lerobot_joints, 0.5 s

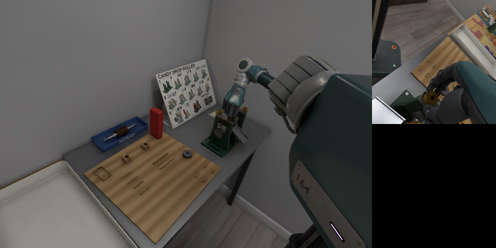R joints -56 29 81 83 93 -112 -114, -20 -558 197, 0 0 -100, 56 83 0, 20, tips 15 29 124, 24 64 126, 6 64 125, -10 40 66, -21 39 60. Torso joints 844. Base. Camera 351 146 703, -18 -78 -60, -98 14 11
{"j1.pos": -56.2, "j2.pos": 29.0, "j3.pos": 80.6, "j4.pos": 83.3, "j5.pos": 93.1, "j6.pos": -112.0, "j7.pos": -114.3, "grip.pos": 21, "thumb_x.pos": 14.6, "thumb_y.pos": 28.9, "thumb_z.pos": 124.5, "index_x.pos": 23.8, "index_y.pos": 64.2, "index_z.pos": 125.6, "middle_x.pos": 6.2, "middle_y.pos": 64.5, "middle_z.pos": 125.5, "ring_x.pos": -9.7, "ring_y.pos": 39.9, "ring_z.pos": 65.9, "little_x.pos": -21.4, "little_y.pos": 38.7, "little_z.pos": 59.8, "t1.pos": 844.4, "forward.pos": 0.0, "left.pos": 0.0, "turn_left.pos": 0.0}

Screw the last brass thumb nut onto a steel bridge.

{"j1.pos": -48.7, "j2.pos": 9.2, "j3.pos": 91.2, "j4.pos": 101.5, "j5.pos": 83.2, "j6.pos": -86.3, "j7.pos": -60.1, "grip.pos": 3, "thumb_x.pos": 16.5, "thumb_y.pos": 43.1, "thumb_z.pos": 120.2, "index_x.pos": 22.7, "index_y.pos": 56.7, "index_z.pos": 123.5, "middle_x.pos": 5.9, "middle_y.pos": 56.4, "middle_z.pos": 122.3, "ring_x.pos": -9.7, "ring_y.pos": 39.9, "ring_z.pos": 62.9, "little_x.pos": -20.4, "little_y.pos": 38.9, "little_z.pos": 56.7, "t1.pos": 844.4, "forward.pos": 0.0, "left.pos": 0.0, "turn_left.pos": 0.0}
